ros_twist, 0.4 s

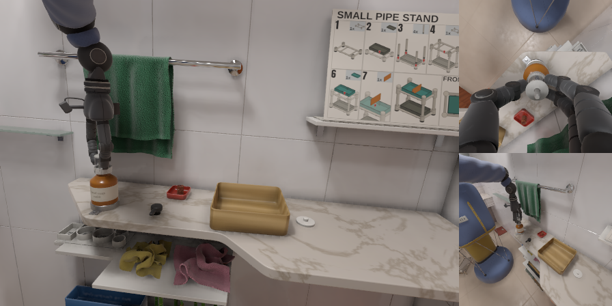R 476 235 140, 0 0 -100, -46 89 0, 30, tips 0 -26 176, 15 26 177, -15 27 178. Camera 702 -460 345, 17 95 -25, 98 -16 7

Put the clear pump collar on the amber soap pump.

twist: {linear: {x: -0.003, y: 0.000, z: -0.001}, angular: {x: 0.01, y: 0.01, z: -1.67}}
gripper: {position: 0.015}
thumb: {thumb_x: 0.000, thumb_y: 0.000, thumb_z: 0.000}
index: {index_x: 0.000, index_y: 0.004, index_z: 0.002}
middle: {middle_x: 0.000, middle_y: 0.000, middle_z: 0.000}
